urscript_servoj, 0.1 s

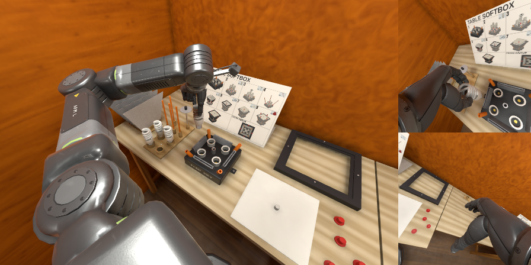R joints 101 59 -52 119 -96 109 -125, 392 -256 1213, 0 0 -100, 100 0 0, 96, tips 15 -12 123, 21 106 124, 4 106 125, -13 107 122, -28 104 102. L joints 99 78 -82 125 62 -108 96, 387 415 1063, 0 0 -100, -53 -85 0, 35, tips 15 -21 124, 24 -70 125, 6 -71 125, -10 -43 56, -22 -41 51. Torso joints 302. Base. Head 46 42. Camera 65 61 1397, 49 53 -69, 72 -69 -2
servoj([1.7703, 1.0276, -0.9117, 2.0793, -1.6701, 1.8940, -2.1844]) # right
rq_move(0) # right
set_thumb([0.015, -0.012, 0.123]) # right
set_index([0.021, 0.106, 0.124]) # right
set_middle([0.004, 0.106, 0.125]) # right
set_ring([-0.013, 0.107, 0.122]) # right
set_little([-0.028, 0.104, 0.102]) # right
servoj([1.7351, 1.3652, -1.4362, 2.1780, 1.0904, -1.8916, 1.6716]) # left
rq_move(163) # left
set_thumb([0.015, -0.021, 0.124]) # left
set_index([0.024, -0.070, 0.125]) # left
set_middle([0.006, -0.071, 0.125]) # left
set_ring([-0.010, -0.043, 0.056]) # left
set_little([-0.022, -0.041, 0.051]) # left
set_torso([0.302])
set_base([0.000, 0.000, 0.0000])
set_head([0.8102, 0.7401])

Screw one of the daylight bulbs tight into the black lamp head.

servoj([1.7686, 1.0285, -0.9119, 2.0799, -1.6698, 1.8929, -2.1841]) # right
servoj([1.7275, 1.1548, -1.4953, 2.1109, 1.0805, -1.9358, 1.8461]) # left
rq_move(202) # left
set_thumb([0.016, -0.038, 0.120]) # left
set_index([0.023, -0.063, 0.123]) # left
set_middle([0.006, -0.062, 0.122]) # left
set_little([-0.021, -0.041, 0.052]) # left
set_base([0.000, 0.000, -0.0001])
